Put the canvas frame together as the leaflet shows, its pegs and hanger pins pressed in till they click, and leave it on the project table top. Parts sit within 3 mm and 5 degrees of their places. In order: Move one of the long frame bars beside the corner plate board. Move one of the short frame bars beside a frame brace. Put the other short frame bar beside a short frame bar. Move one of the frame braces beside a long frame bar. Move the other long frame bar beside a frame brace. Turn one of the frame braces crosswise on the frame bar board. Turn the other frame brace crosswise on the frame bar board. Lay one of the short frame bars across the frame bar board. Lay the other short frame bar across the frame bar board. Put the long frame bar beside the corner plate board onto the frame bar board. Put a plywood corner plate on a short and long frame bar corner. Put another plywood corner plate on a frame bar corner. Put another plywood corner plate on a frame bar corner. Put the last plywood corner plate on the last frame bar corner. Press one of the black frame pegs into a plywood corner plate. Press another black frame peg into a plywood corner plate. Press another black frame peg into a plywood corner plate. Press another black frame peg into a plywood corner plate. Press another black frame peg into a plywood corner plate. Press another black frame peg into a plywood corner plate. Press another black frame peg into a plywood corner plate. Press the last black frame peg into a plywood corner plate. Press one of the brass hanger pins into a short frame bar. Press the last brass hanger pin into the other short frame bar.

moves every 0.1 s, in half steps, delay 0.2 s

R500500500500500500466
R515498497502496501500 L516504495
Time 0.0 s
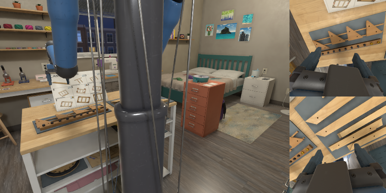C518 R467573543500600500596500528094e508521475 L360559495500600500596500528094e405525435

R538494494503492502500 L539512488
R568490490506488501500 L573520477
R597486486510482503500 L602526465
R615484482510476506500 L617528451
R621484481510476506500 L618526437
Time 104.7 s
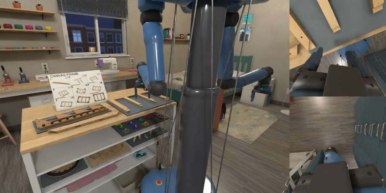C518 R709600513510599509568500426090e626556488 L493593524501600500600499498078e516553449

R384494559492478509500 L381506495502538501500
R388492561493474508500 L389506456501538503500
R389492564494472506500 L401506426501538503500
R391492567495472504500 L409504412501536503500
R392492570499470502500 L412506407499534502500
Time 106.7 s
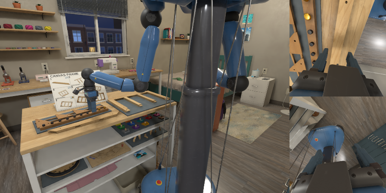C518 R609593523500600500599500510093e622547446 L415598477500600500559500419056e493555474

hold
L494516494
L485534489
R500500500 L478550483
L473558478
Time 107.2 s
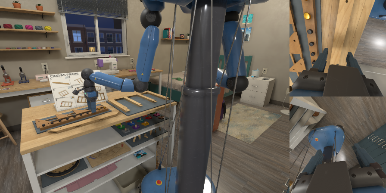C518 R609592523500600500599500510093e622547446 L414599477500600500559500419056e492555474

L481556485
L491548492
L497536498499502502500
L500526500
L500514500
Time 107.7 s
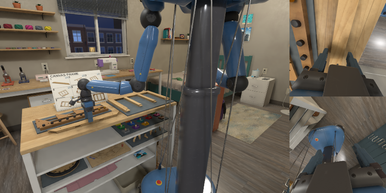C518 R608592523500600500599500510093e622547446 L409614473501600500559500419056e489554474

hold
hold
L500498500500500500460
L502500501500500500460
L502500501500500500460
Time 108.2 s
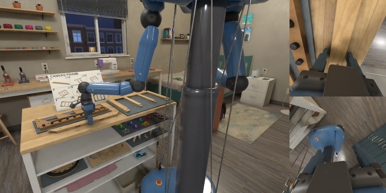C518 R609593523500600500599500510093e622547446 L409618473500600500558500419056e488554474

hold
L500498500500500500460
L498498499500500500490
L498498499500500500490
L500498500500500500490
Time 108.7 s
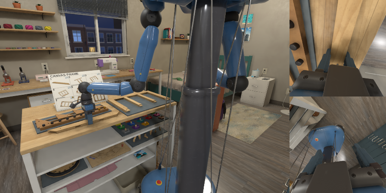C518 R609593523500600500599500510093e622547446 L409618473500600500558500419040e489555474

hold
hold
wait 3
L500472500
L502444501500498500500
L509430509500492500500
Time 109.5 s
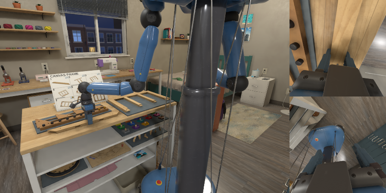C518 R609593523500600500599500510093e622547446 L409617473500600500558500419040e489554474

L520428522500482500500
L541450546500466500500
L559478567501450498500
L565492576501444498500
L567496577501442498500
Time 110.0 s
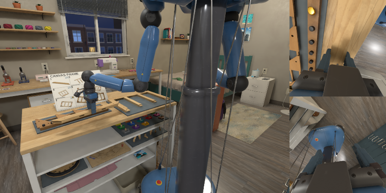C518 R608593523500600500599500510093e622547446 L415601480499600500574500432040e493555474

L568496579500442500500
L568496579500442500500
L567498577503440499500
L567498577503440499500
L568498579501442498500
